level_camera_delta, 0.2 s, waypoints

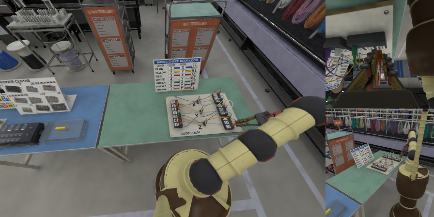R 564 806 378, -84 54 5, -6 0 -100, 12. Base. Head -13 57. Camera 896, 0 84 54, 100 0 0

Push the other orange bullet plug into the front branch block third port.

R499509500500500500488 B500500500
